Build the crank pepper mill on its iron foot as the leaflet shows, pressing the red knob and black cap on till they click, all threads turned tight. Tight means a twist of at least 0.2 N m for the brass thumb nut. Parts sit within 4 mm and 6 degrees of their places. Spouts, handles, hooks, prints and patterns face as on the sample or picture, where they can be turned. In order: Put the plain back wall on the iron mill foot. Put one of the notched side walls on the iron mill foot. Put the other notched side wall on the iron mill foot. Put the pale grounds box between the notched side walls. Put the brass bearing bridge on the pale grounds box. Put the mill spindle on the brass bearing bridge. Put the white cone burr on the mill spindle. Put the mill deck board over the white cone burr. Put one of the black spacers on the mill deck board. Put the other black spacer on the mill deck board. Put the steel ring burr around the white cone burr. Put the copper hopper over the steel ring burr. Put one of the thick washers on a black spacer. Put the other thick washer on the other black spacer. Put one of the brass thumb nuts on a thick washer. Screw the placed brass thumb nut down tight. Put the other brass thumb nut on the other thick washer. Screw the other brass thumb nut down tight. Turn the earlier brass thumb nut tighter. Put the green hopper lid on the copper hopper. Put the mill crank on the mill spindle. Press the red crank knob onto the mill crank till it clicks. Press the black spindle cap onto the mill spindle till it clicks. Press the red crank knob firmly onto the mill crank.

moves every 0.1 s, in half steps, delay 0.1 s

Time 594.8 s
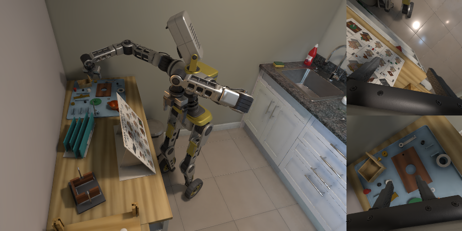C541 R378726604504588547600500491052e437667615 L517679457500600500570500428110e585638438

hold
hold
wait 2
Re501514504
Re499522504
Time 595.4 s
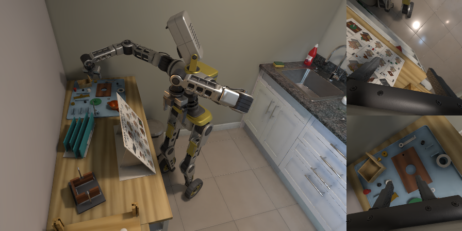C541 R378726604504588547600500491052e437667615 L517679457500600500570500428110e585638438

Re501522506
hold
Re501516504
Re498520502
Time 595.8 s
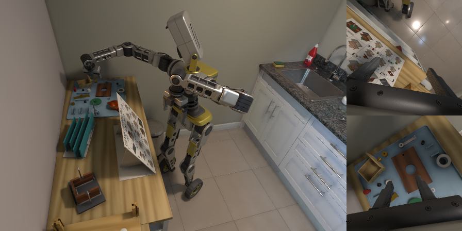C541 R378726605504588547600500491052e437671616 L517679457500600500570500428110e585638438

Re498520502
hold
Re500514500 Le502500500
hold
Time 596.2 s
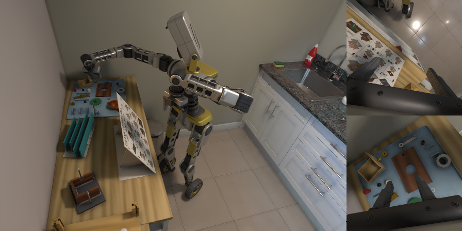C541 R378726604504588547600500491052e437674616 L517679457500600500570500428110e585638438

hold
hold
R490504512500492500500
R477510529502484500488
